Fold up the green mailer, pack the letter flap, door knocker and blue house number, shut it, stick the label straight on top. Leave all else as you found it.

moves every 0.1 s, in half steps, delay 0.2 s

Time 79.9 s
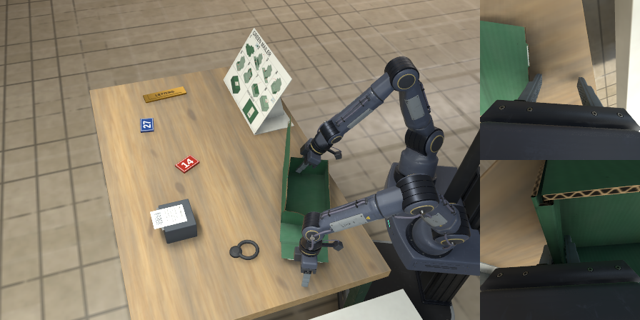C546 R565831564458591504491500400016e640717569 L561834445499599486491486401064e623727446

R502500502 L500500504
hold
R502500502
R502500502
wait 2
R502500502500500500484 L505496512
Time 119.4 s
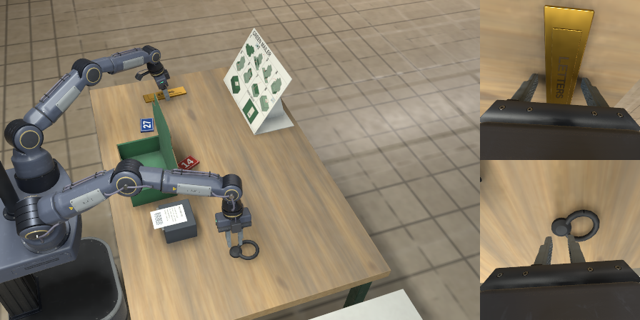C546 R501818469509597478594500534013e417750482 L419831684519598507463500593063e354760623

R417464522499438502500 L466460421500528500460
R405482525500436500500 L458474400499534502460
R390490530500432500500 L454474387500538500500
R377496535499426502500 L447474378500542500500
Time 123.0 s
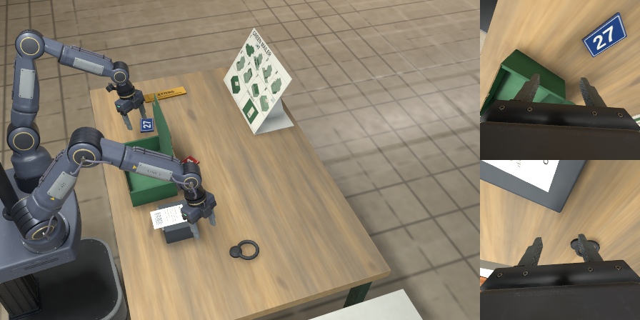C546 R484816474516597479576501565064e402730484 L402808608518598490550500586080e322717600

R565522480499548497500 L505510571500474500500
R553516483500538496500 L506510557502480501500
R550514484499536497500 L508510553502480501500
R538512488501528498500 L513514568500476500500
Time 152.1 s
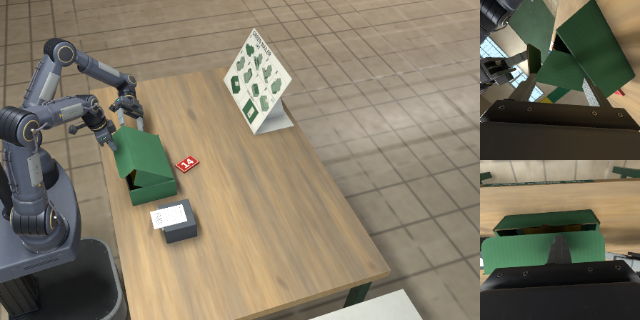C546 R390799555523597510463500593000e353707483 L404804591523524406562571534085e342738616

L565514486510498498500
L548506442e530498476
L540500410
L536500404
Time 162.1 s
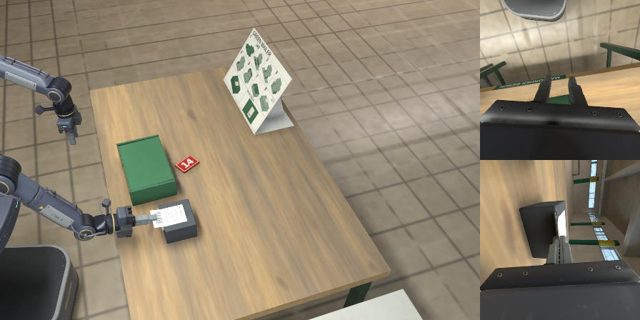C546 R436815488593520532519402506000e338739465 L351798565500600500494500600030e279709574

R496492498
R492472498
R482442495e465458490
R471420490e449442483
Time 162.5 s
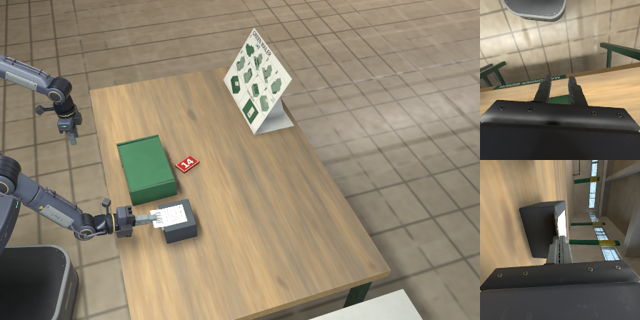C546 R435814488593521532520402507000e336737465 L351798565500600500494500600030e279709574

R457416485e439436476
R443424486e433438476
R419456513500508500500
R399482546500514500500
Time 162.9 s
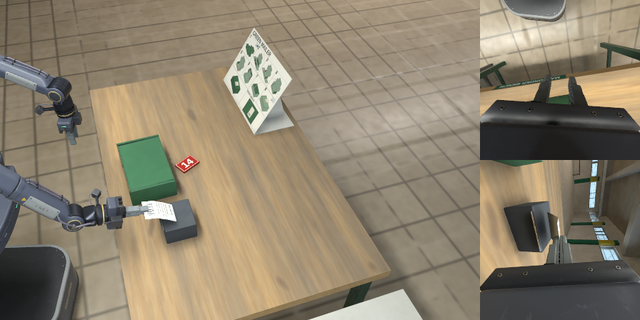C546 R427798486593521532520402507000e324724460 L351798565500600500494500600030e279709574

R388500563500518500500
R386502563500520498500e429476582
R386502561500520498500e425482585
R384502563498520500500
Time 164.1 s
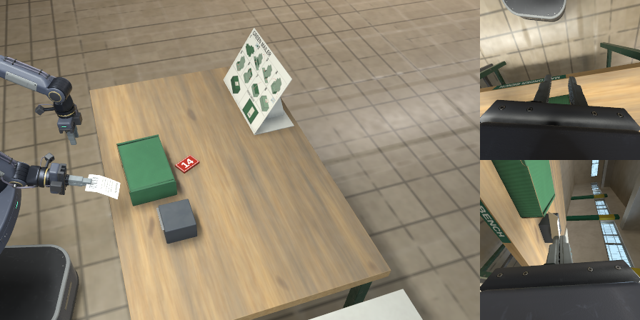C546 R379797511598521506521402501000e290715488 L351798565500600499494500600030e279709574

B524500521
B539501535
B550502544
B554502548
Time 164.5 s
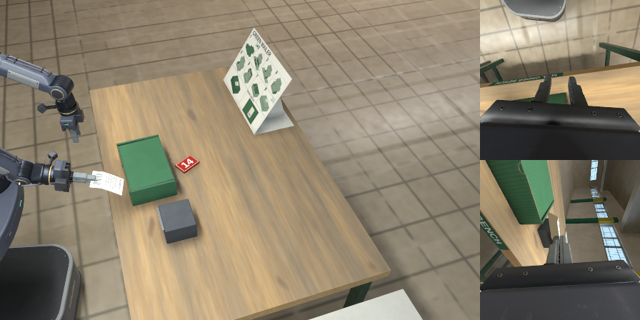C546 R386796519597521511521402502000e300715491 L356798571500600500489500599030e284709576

B552502546
B541502538
B525501523
hold
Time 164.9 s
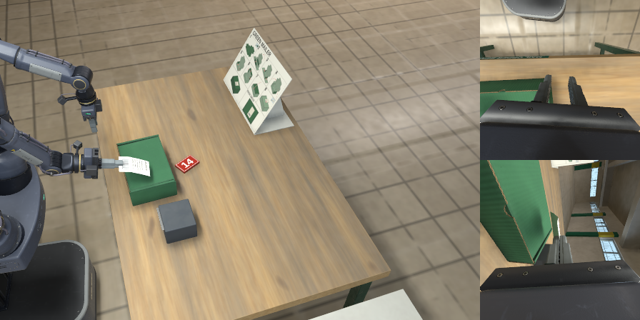C546 R405797538595522523521402505000e321715500 L368799586499600499476500597030e295709581

hold
hold
hold
hold
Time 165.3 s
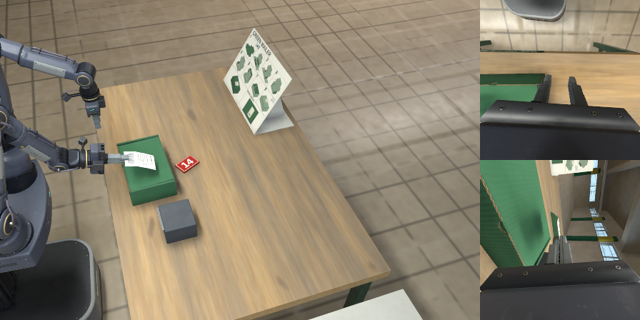C546 R405796541595521525520402505000e323715501 L368798588500600499475501597030e296709582

hold
hold
R516506527500488500500 L539502492500498500500
R530514551500478500500 L582504487500496500500
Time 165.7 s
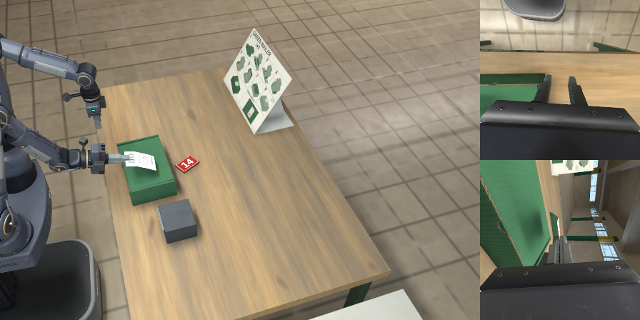C546 R406797541595521525520402505000e324715501 L368798588500600499475501597030e296709582

R528520543500482500500 L606508483502494501500
R509518515 L602506484501494498500
R496518501 L597504484501494498500
R494522498 L599504485501494498500
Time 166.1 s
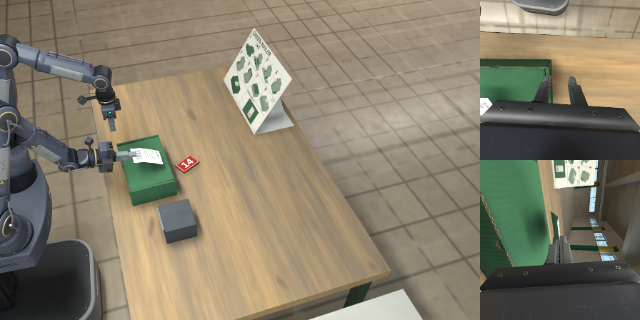C546 R411800548592521534520402508000e330718504 L387800585500600500471500596030e315712576

R495528497 L602506484500494500500
R491532495 L600506481501494498500
R489534495 L592508475501494498500
R487536494 L582510464501494498500
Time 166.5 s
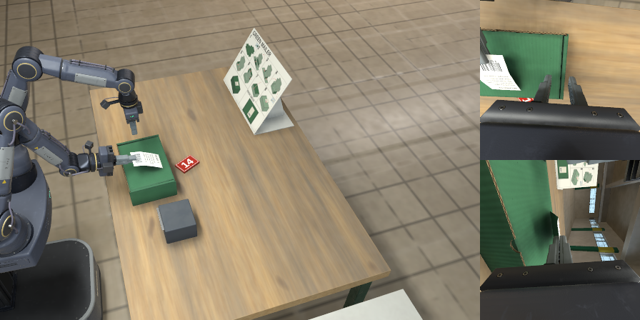C546 R410806548591521535520402508000e332721509 L408801582499600500467500594030e334721571

R491532495 L564514438
R495520497 L544516419
R497508497 L536518404
R497502497 L532522409
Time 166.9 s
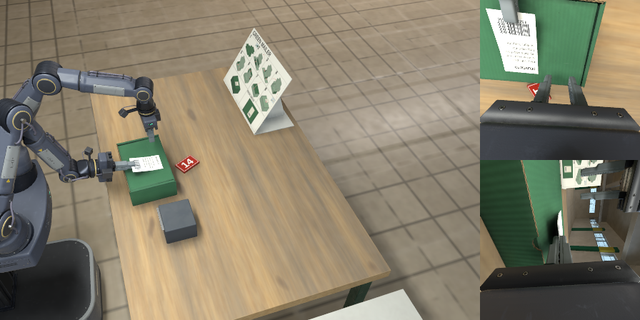C546 R408812547591521535520402508000e334726514 L423804570500600500464500593030e346730565

L525542428
L514558456
L506552479
R498498499500500500512 L502532492
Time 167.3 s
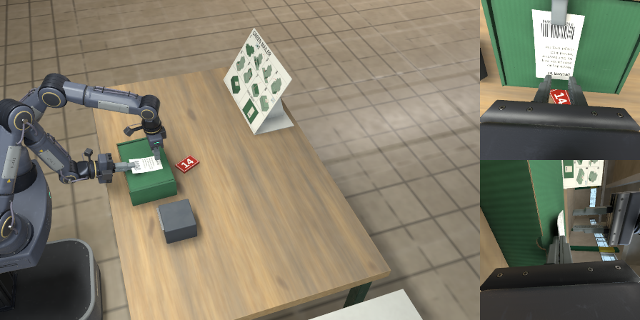C546 R408813547591521535520402508000e334726514 L428813556500600500464500593030e351736558

L498514499
L498512499
hold
hold
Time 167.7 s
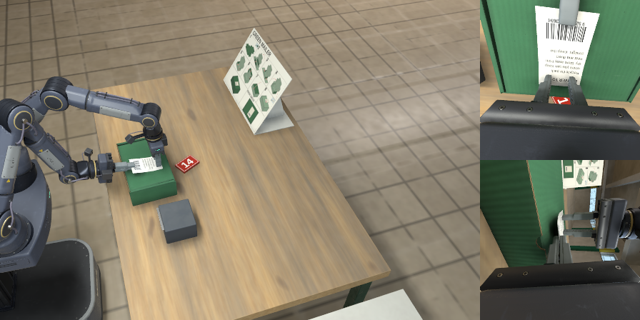C546 R408813547591521535520402508003e334726514 L428815555500600500465500593030e352737557

hold
R494500498
R479494492e482492497
R459488485e469484492
R436488475e461482490
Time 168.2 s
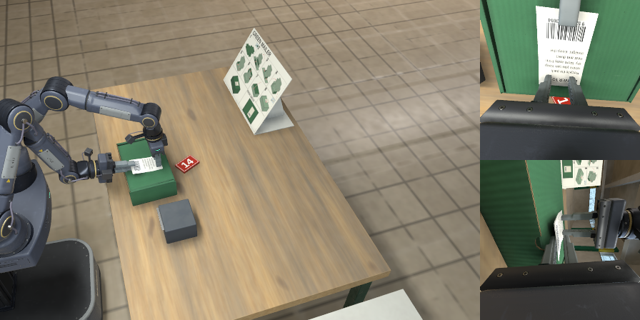C546 R408812547592520535519402507012e333725514 L428815555500600500465500593030e352737557

R431500473e463490498
R453528481e484520529
R489552495
R514542504
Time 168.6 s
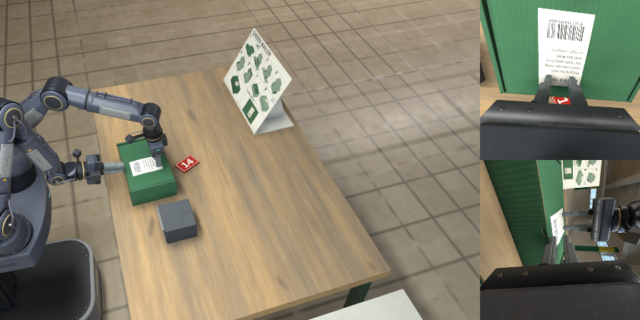C546 R395811543591521535520402508012e326724515 L428815555501600500464500593030e352737557

R517518505 L496512499
R510502503 L483512493
L466512487
L451512481
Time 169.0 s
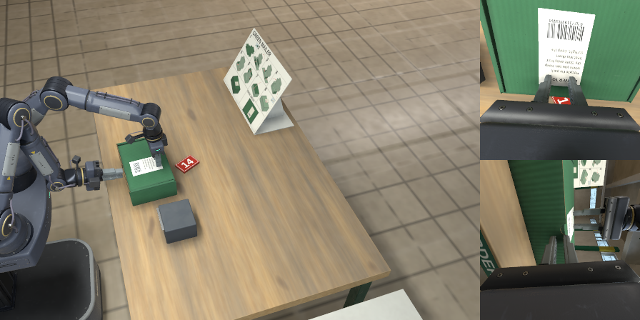C546 R397819543591521535520402508012e330729520 L428815555501600500464500593030e351736557

L445512479e471472486
L447512480
L447512482
L445512481
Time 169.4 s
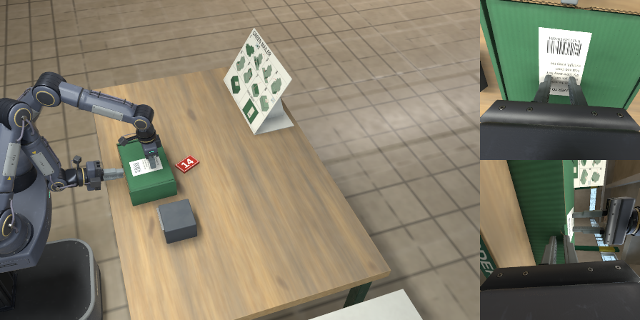C546 R397819543591521535519402508012e329730520 L421816552502600501465500594030e345730555

L443512481
L445512479
L449512480
L464512488
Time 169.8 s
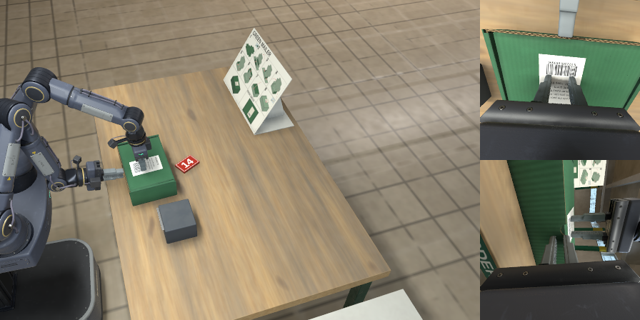C546 R397819543591521535520402508012e329730520 L412816549502600501465500594030e339725554

L479508492
L490488497
R501494498500500500540 L495466505499500504540
R486474482500500500540 L500446537499500502540
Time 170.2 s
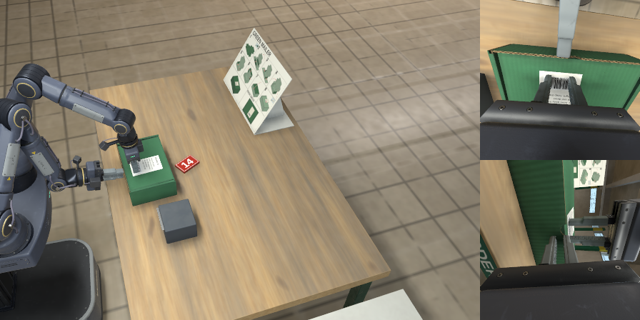C546 R397819543591521535520402508012e329729520 L408816547502600501465500594030e336723554

R473450462500500500540 L499444568499500502540
R473434445500500500540 L493446587499500502540
R488428437501500498540 L491450589500500500540
R498426431501500498540e486438391 L488456592500500500540
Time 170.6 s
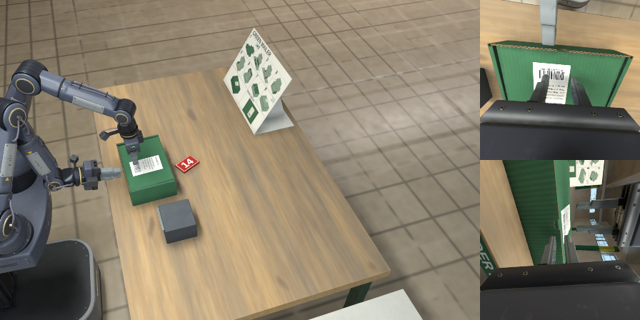C546 R394812538591521535520402508029e326721510 L407806556500600500465500594053e333720560

R501428434500500500540e483442376 L484462591500500500540
R501426434500500500540e481450354 L481466594
R500430438500500500537 L481470596
R499454458 L480470598
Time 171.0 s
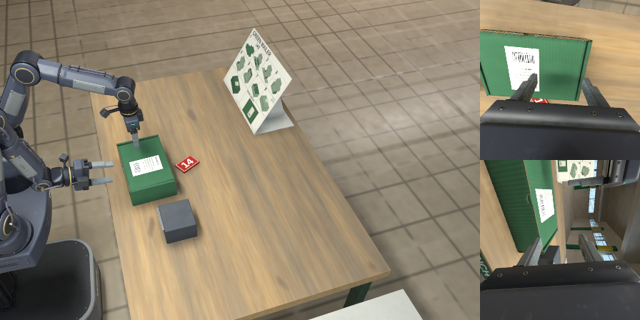C546 R394797525591521535520402508080e323709484 L405797575500600500465500594094e329718569

R498484485 L481472588
L486482560
hold
L498498499
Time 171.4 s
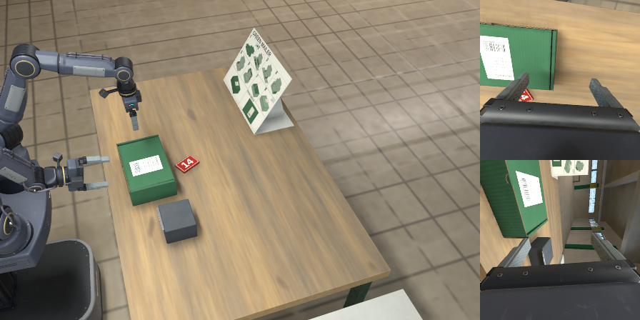C546 R394790518591521535520402508110e321707469 L401792594500600500465500594110e326717576

hold
hold
hold
hold
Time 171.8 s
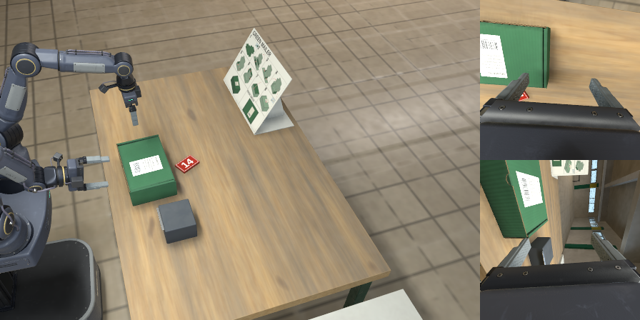C546 R394790518591521535520402508110e321707469 L401791595500600500465500594110e326717576

hold
hold
hold
hold
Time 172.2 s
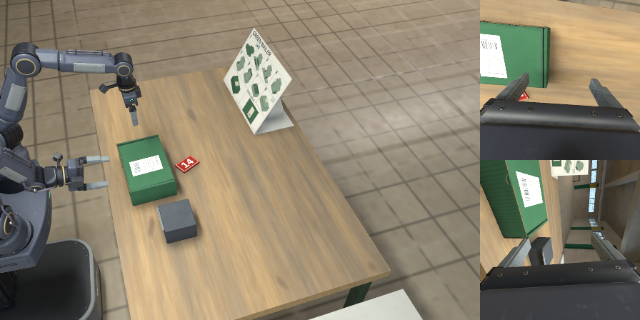C546 R394790518591521535520402508110e321707470 L401792595500600500465500594110e326717576

hold
hold
hold
hold
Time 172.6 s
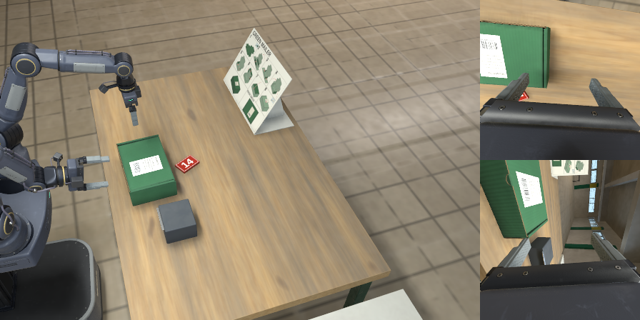C546 R394790518591521535520402508110e321707470 L401792595500600500465500594110e326717576

done
